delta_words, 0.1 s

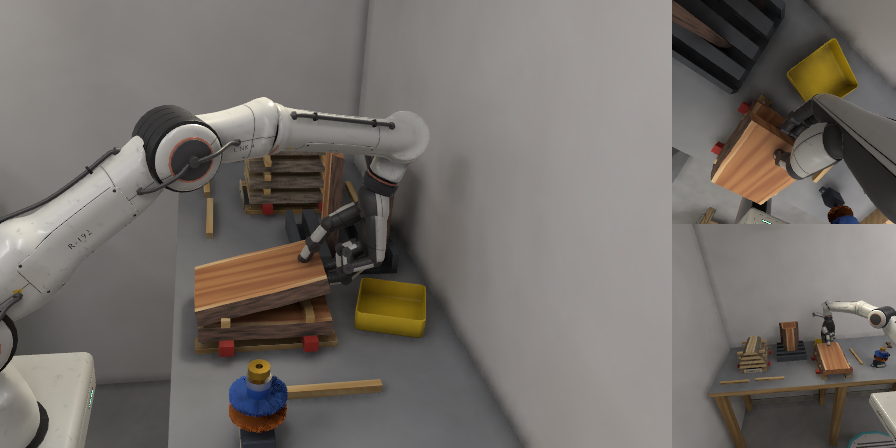R -2 614 1084, -82 55 -15, 54 84 10, 15, tips 23 54 173, 35 90 179, 10 90 180, -14 61 79, -32 60 72. Base. Camera 741, 3 44 90, 100 -8 0

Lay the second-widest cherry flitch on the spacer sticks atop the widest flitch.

R right 1 down 4 tipright 2 close 15t502519493i496480493m498483492r500500500l501500500 B500500500
